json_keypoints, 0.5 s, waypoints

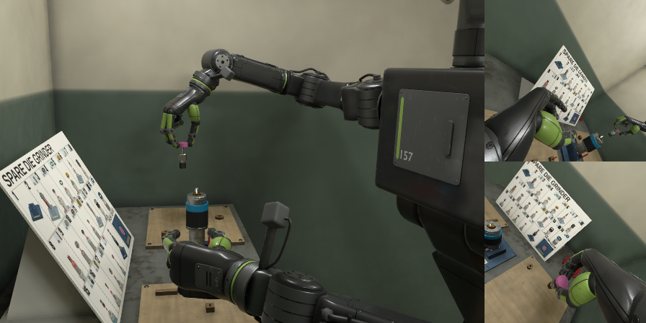R 418 -492 226, -1 1 -100, 99 15 -1, 20, tips 15 28 124, 23 63 125, 6 62 125, -10 43 56, -22 41 51. L 498 -26 162, -18 -98 0, -98 18 0, 25, tips 15 -19 124, 15 -74 125, 7 -43 74, -10 -40 66, -21 -39 59. Base. Camera 651 616 415, -33 -92 -20, -94 33 2
{"right": {"points": [419.5, -493.2, 346.3, 398.0, -495.2, 226.6, 437.4, -489.5, 226.1], "thumb": [15.5, 27.6, 124.2], "index": [23.2, 63.0, 125.1], "middle": [5.6, 61.8, 124.9], "ring": [-10.4, 43.3, 55.7], "little": [-21.9, 41.4, 50.9]}, "left": {"points": [520.4, 92.1, 162.1, 476.5, -21.8, 162.4, 520.3, -30.0, 162.3], "thumb": [15.0, -19.2, 124.3], "index": [14.8, -74.4, 125.4], "middle": [6.6, -43.2, 73.9], "ring": [-9.9, -39.9, 65.9], "little": [-21.2, -39.4, 59.1]}, "base": [0.0, 0.0, 0.000]}

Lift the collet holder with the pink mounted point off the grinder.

{"right": {"points": [412.7, -560.4, 253.1, 398.5, -562.0, 133.3, 423.8, -558.6, 132.9], "thumb": [15.5, 40.6, 120.1], "index": [22.3, 56.3, 123.0], "middle": [5.5, 56.2, 122.8], "ring": [-10.7, 43.6, 55.4], "little": [-21.3, 40.8, 51.6]}, "left": {"points": [520.3, 92.5, 162.0, 476.8, -21.5, 162.3, 520.5, -29.5, 162.2], "thumb": [14.9, -18.5, 124.3], "index": [14.9, -75.0, 125.6], "middle": [6.6, -43.2, 74.0], "ring": [-9.9, -39.8, 65.9], "little": [-20.9, -39.5, 59.1]}, "base": [-0.5, -0.9, -0.001]}
